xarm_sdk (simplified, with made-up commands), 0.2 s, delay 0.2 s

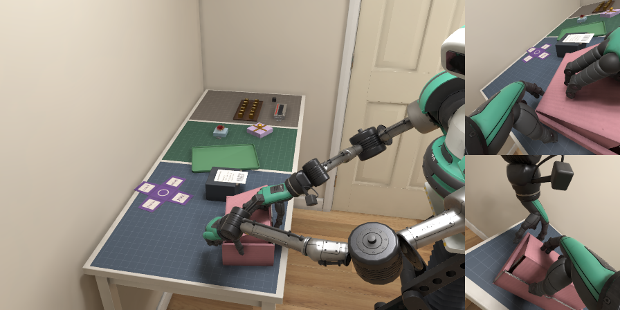R 529 33 115, 21 5 -98, 96 16 22, 77, tips 15 3 125, 24 94 125, 6 95 125, -10 40 66, -21 39 59. L 620 93 76, -16 -26 -95, -84 55 0, 84, tips 15 4 125, 24 -94 126, 6 -97 125, -10 -40 66, -21 -39 59. Base. Camera 419 933 888, 18 -84 -51, -98 -20 -2
right.set_servo_cartesian([529.5, 32.9, 114.5, 167.3, -0.8, 99.6])
right.set_gripper_position(681)
right.move_thumb(15.3, 2.6, 124.9)
right.move_index(23.7, 94.0, 125.1)
right.move_middle(6.0, 95.1, 125.2)
right.move_ring(-9.8, 39.7, 66.4)
right.move_little(-21.4, 39.1, 59.2)
left.set_servo_cartesian([620.2, 93.4, 76.0, -179.7, -17.8, -123.3])
left.set_gripper_position(745)
left.move_thumb(14.6, 3.6, 124.7)
left.move_index(24.2, -94.2, 126.1)
left.move_middle(6.3, -96.9, 125.5)
left.move_ring(-9.7, -40.2, 65.9)
left.move_little(-21.5, -38.8, 59.4)
base.move(0.0, 0.0, 0.0)

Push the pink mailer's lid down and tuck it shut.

right.set_servo_cartesian([521.7, 32.4, 98.0, 178.7, -0.9, 99.4])
right.set_gripper_position(686)
right.move_thumb(15.4, 1.0, 124.8)
right.move_index(23.6, 92.8, 125.3)
right.move_middle(5.9, 93.1, 125.5)
right.move_ring(-9.9, 39.6, 66.4)
right.move_little(-21.2, 39.0, 58.9)
left.set_servo_cartesian([620.9, 93.8, 76.1, -179.7, -17.8, -123.3])
left.set_gripper_position(752)
left.move_thumb(14.8, 3.6, 124.7)
left.move_index(23.4, -96.2, 125.7)
left.move_middle(6.2, -97.0, 125.5)
left.move_ring(-9.7, -40.2, 65.8)
left.move_little(-21.3, -38.8, 59.5)
base.move(-0.1, 0.0, 0.0)
